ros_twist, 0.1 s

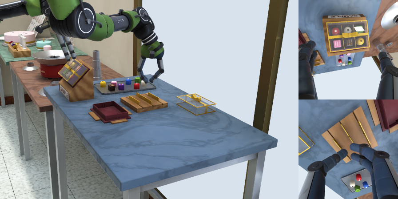R 576 -62 107, -7 4 -100, -83 55 8, 4, tips 0 -10 143, 12 12 145, -12 12 145. L 354 198 207, 34 14 -93, 22 95 23, 126, tips 0 75 145, 12 -74 147, -12 -74 147. Base. Camera -229 -1088 490, 58 74 -34, 79 -61 2

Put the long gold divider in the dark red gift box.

right_twist: {linear: {x: -0.033, y: 0.029, z: -0.081}, angular: {x: -0.03, y: -0.02, z: 1.00}}
right_gripper: {position: 0.013}
right_thumb: {thumb_x: 0.000, thumb_y: 0.000, thumb_z: 0.000}
right_index: {index_x: 0.000, index_y: 0.000, index_z: 0.000}
right_middle: {middle_x: 0.000, middle_y: 0.000, middle_z: 0.000}
left_twist: {linear: {x: 0.004, y: -0.002, z: -0.001}, angular: {x: 0.00, y: 0.00, z: 0.00}}
left_gripper: {position: 0.126}
left_thumb: {thumb_x: 0.000, thumb_y: 0.000, thumb_z: 0.000}
left_index: {index_x: 0.000, index_y: 0.000, index_z: 0.000}
left_middle: {middle_x: 0.000, middle_y: 0.000, middle_z: 0.000}
cmd_vel: {linear: {x: 0.000, y: 0.000}, angular: {z: 0.00}}
